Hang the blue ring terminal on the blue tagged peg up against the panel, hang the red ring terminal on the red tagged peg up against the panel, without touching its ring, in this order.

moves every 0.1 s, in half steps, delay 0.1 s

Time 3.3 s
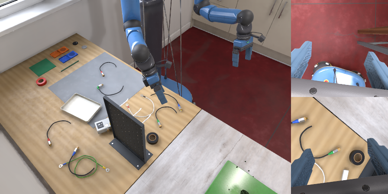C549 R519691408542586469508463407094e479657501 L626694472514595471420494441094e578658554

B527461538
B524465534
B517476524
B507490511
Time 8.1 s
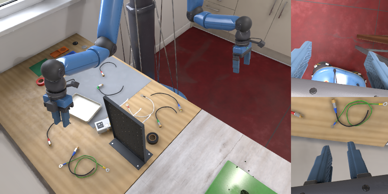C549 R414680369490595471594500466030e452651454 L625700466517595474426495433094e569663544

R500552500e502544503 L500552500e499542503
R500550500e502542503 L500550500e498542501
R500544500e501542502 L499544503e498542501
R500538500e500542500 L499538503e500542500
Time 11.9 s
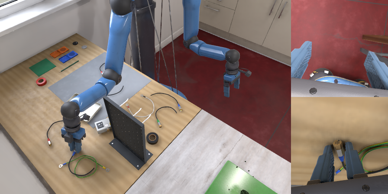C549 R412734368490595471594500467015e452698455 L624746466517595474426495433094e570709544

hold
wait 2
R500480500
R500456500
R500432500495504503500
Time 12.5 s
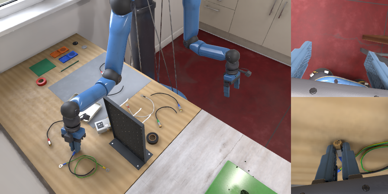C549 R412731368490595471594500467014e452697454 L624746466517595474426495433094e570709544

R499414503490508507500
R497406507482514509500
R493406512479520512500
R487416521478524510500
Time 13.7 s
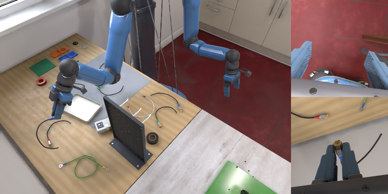C549 R397689388460581456563489423014e449700461 L624746466517595474426495433094e570709544

R476498528498516497500
R488498515
R496498505
hold
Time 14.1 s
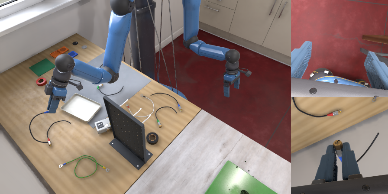C549 R392689394458581459555487418014e448700462 L624746466517595474426495433094e570709544

hold
hold
R505506482500502500500
R510516462501502497500
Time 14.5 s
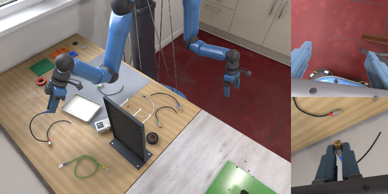C549 R392689393458581459555487417014e448700461 L624746466517595474426495433094e570709544

R517528443502502496500
R519536432504504495500
R520548429510504493500
R519560432513504491500
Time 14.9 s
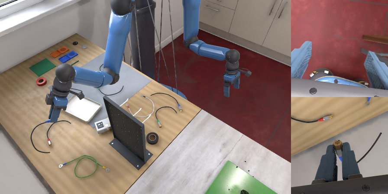C549 R395696380460584463552488416014e450697455 L624746466517595474426495433094e570709544

R519570442516502487500
R515580454519502485500
R508588473522502486500
R505592489520500487500
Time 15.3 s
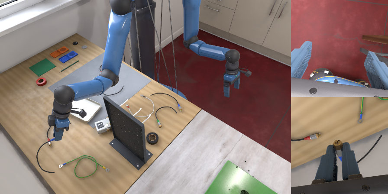C549 R399712368467591476549495413014e449692447 L624746466517595474426495433094e570709544

R501586504514500488500
R497572514507500493500
R500554514
R501536512
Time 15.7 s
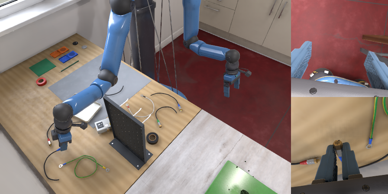C549 R399730369474595485549500413014e449693449 L624746466517595474426495433094e570709544

R501518504
hold
R500500500
hold
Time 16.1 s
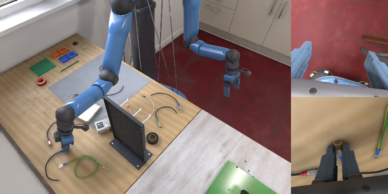C549 R399734370474595485549500413014e449694449 L624746466517595474426495433094e570709544

hold
hold
R500498500500500500513
hold
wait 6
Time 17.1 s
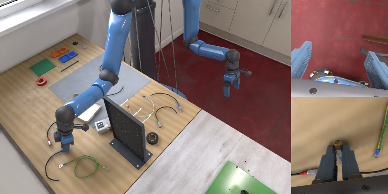C549 R399733370474595485549500413026e449694449 L624746466517595474426495433094e570709544

hold
hold
R500490500500498500500
R501474497501496502500
R501464494506482501500
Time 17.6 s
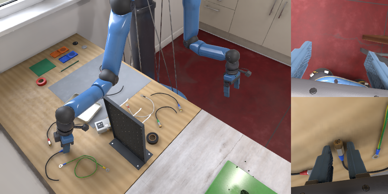C549 R399732370473595485550500413027e449693449 L624746466517595474426495433094e570709544

R503468491514460503500
R503476486519440504500
R504482485522426504500
R505484482523418502500
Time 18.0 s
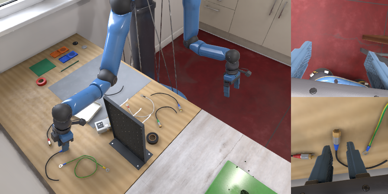C549 R400726368476596486577510436027e447690444 L624746466517595474426495433094e570709544

R507488481523416502500
R505492482521416503500
R507496481520416501500
R507498481520414501500
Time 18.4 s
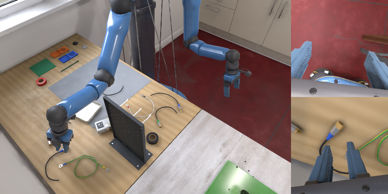C549 R401724364482598490598517497027e445685439 L624746466517595474426495433094e570709544

R507500481517414501500
R505500482516414499500
R505502482515416497500
R505504482513414498500
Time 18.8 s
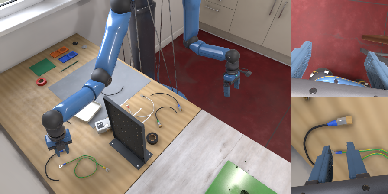C549 R402724360488599493580513559027e443679434 L624746466517595474426495433094e570709544

R505504482511414498500
R505504482509414496500
R504506485509414496500
R504508488509416496500
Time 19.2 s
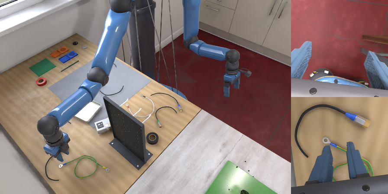C549 R403725356494600496527505596027e441672429 L624746466517595474426495433094e570709544

R502508489507418496500
R502508492504428495500
R501508497504442495500
R501504497502462496500
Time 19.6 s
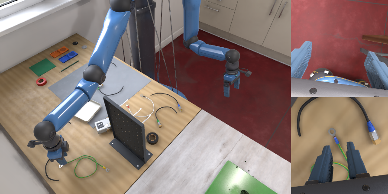C549 R404727354499600500470500595027e439666426 L624746466517595474426495433094e570709544

hold
hold
hold
R503512501498498501500
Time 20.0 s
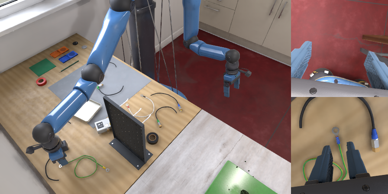C549 R404728353500600500459500591027e438666425 L624746466517595474426495433094e570709544

R503526501
R502530499500498500500
R502526499500498500500
R502518499
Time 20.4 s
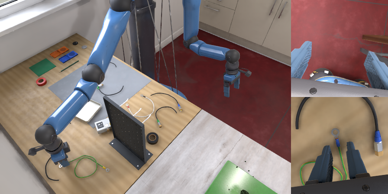C549 R405733353500600500458500591027e439665425 L624746466517595474426495433094e570709544

R500514500
hold
hold
hold
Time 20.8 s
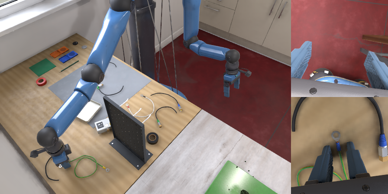C549 R405735353500600500458500591027e438665425 L624746466517595474426495433094e570709544

R500500500500500500473
hold
hold
hold
hold
